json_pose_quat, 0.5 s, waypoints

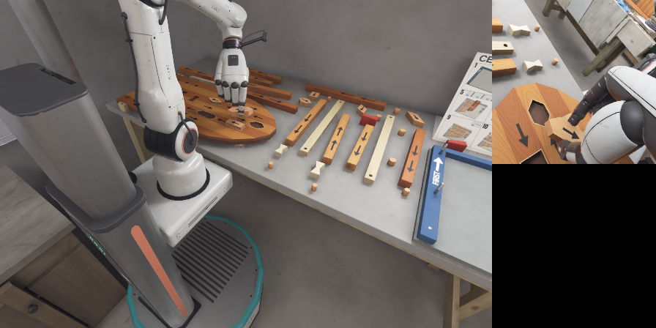R 365 -15 952, 1 -2 -100, -82 -57 1, 14, tips 22 41 176, 22 89 178, 9 64 89, -15 61 79, -31 59 72. Base. Camera -265 -478 1409, 59 42 -69, 57 -82 -1
{"arm": {"position": [0.365, -0.015, 0.952], "rotation": [0.007, 0.886, -0.463, 0.008], "gripper": 0.014, "thumb": [0.022, 0.041, 0.176], "index": [0.022, 0.089, 0.178], "middle": [0.009, 0.064, 0.089], "ring": [-0.015, 0.061, 0.079], "little": [-0.031, 0.059, 0.072]}, "base": [0.000, 0.000, 0.000]}

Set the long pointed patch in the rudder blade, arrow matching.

{"arm": {"position": [0.344, 0.080, 0.951], "rotation": [-0.001, 0.783, -0.622, 0.001], "gripper": 0.000, "thumb": [0.023, 0.055, 0.173], "index": [0.024, 0.076, 0.175], "little": [-0.030, 0.059, 0.073]}}
